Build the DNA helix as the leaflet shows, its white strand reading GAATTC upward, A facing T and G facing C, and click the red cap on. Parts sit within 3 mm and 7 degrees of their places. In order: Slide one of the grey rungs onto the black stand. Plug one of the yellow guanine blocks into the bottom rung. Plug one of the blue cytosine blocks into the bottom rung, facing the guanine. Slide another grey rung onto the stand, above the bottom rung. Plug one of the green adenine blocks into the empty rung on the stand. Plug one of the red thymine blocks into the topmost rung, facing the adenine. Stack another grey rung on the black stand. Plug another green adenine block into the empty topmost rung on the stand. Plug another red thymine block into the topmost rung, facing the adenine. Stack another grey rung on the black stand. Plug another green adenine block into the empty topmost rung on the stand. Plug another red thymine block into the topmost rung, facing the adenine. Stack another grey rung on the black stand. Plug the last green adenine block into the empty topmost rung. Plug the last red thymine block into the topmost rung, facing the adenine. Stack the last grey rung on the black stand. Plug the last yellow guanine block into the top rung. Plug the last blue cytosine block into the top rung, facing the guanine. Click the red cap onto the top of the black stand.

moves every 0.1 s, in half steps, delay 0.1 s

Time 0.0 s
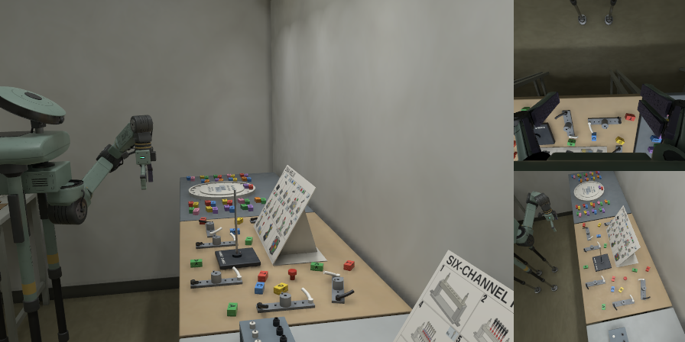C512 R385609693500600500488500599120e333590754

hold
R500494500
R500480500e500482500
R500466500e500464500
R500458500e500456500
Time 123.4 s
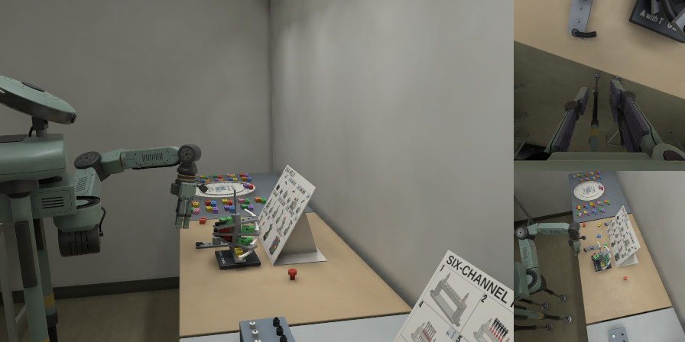C512 R425632641484598489556500417035e347583652

R464536518498408500500
R468534516500414502500
R471532513500422502500e442522488
R479530510500442500500e455536497
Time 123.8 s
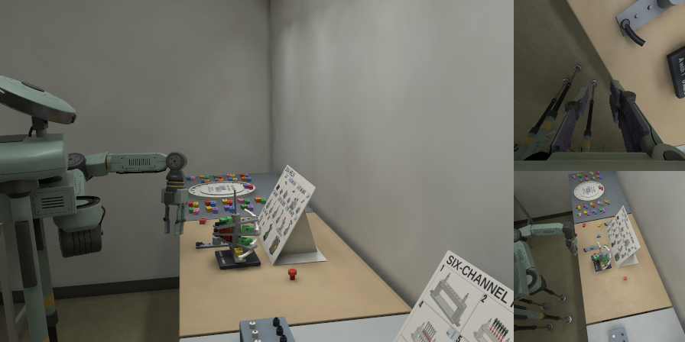C512 R418639644493598481595500469035e333583648

R487524508500462498500e469524495
R492514503500480500500
hold
hold
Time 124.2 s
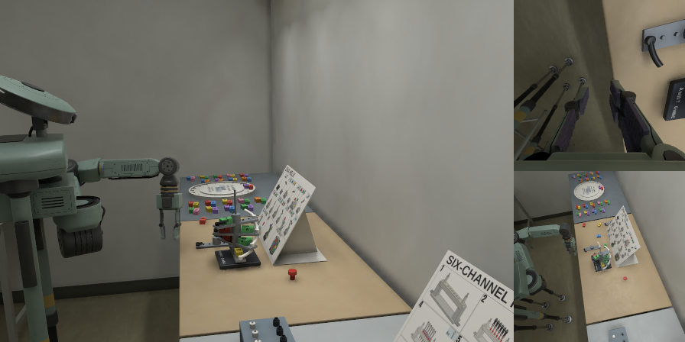C512 R415644645499598479600500494035e326588647

hold
B501501500
B503504500
R500500502 B506509500
B509515500
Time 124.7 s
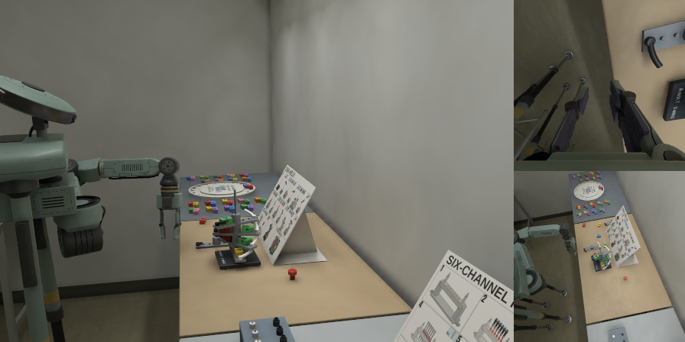C512 R415644646499598479600500493035e326588648

B513520501
B515524501
B518529501
B520532500
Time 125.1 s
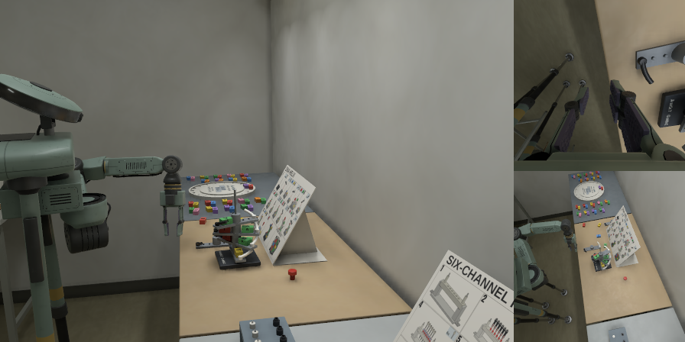C512 R417644656499598480600500493035e328588657

B522536500
B524537501
B525540501
B526541501
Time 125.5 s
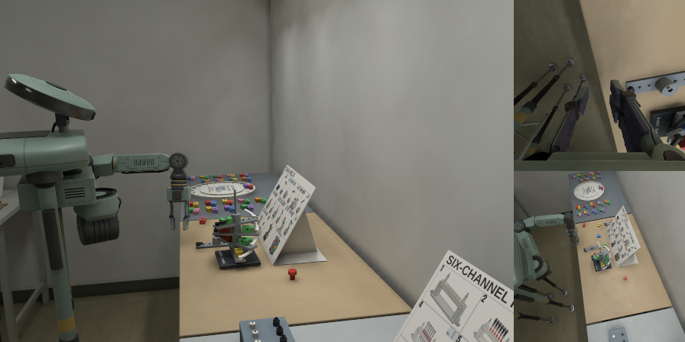C512 R420644673499598479600500494035e331588675

B527543501
B528544501
B527544501
B526542501
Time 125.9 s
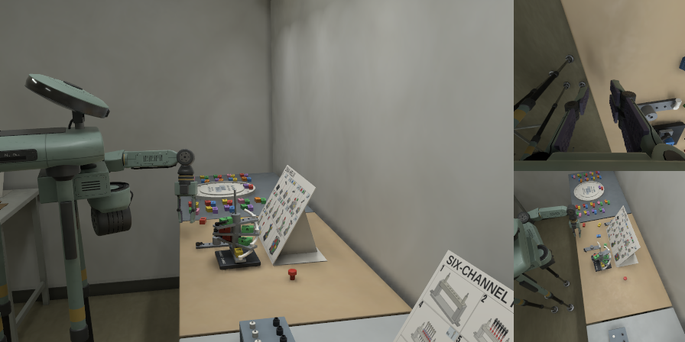C512 R425644698499598479600500494035e336588702

B525540501
B524537501
B523536501
B521533500
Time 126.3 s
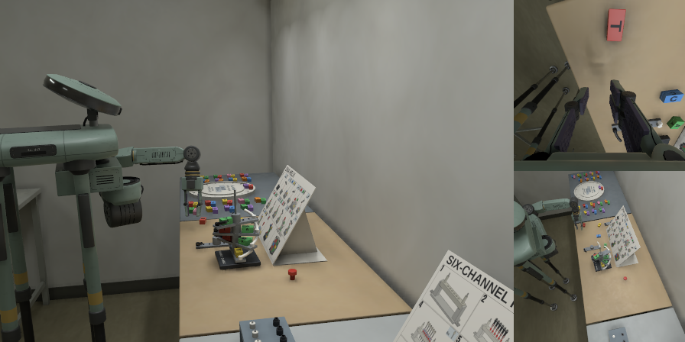C512 R428644716499598479600500494035e339588717

B519530500
B516525501
R500500498 B513521501
B510516500
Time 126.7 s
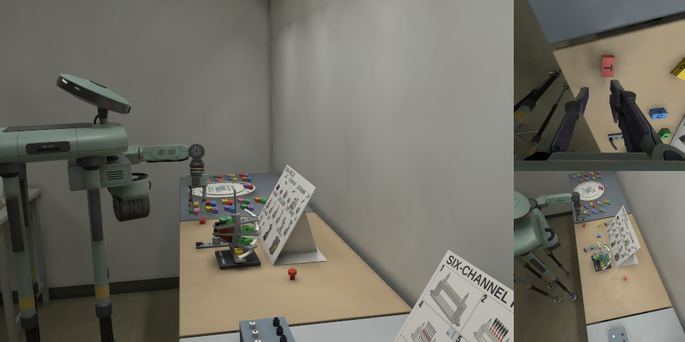C512 R431644731499598479600500494035e342588732

B507511500
B504506500
hold
hold
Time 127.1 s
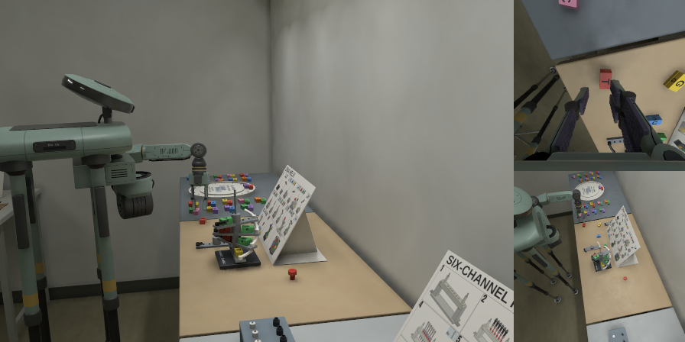C512 R432644738499598479600500494035e343588738

R506502497500502500500
R511506495
R515512494500502500500
R513518494500504500500
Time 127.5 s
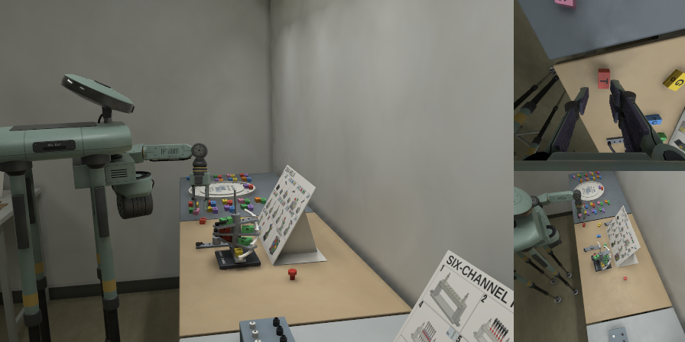C512 R433644737499598479600500493035e344588738

R508536497
R502550500
R500544500
R500528500
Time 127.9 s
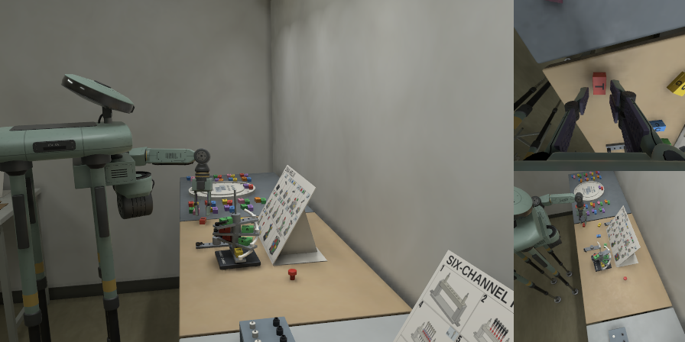C512 R435653736498598479600500492035e346592741

R500518500
R500510500
hold
R500502500
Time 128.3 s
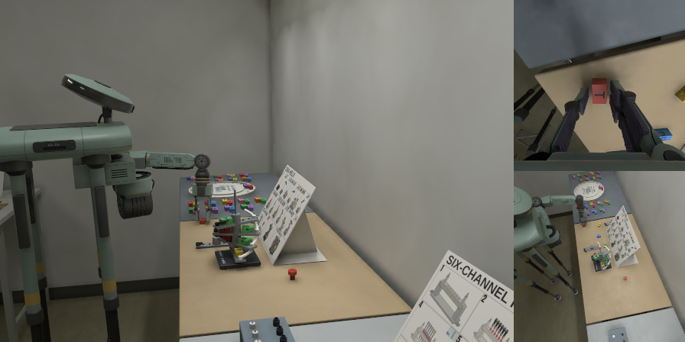C512 R435656736498598479600500492035e346593741

R500500500500500500465
R500500500
hold
hold
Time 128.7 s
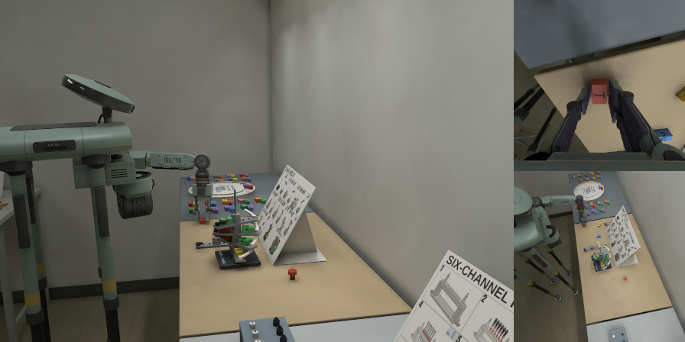C512 R435656736498598479600500492027e346593741

hold
hold
hold
hold
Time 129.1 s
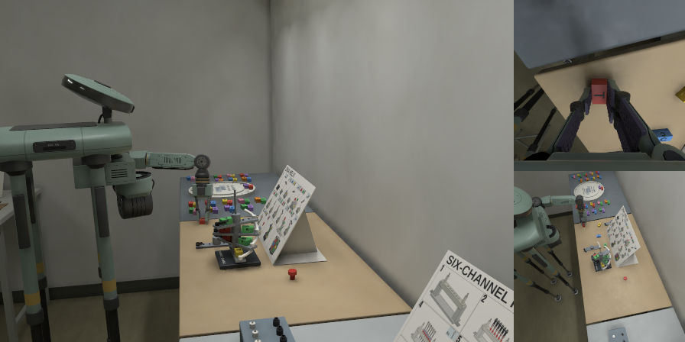C512 R435656736498598479600500492023e346593741

R500498500
R500484500
R500466500
R500450500
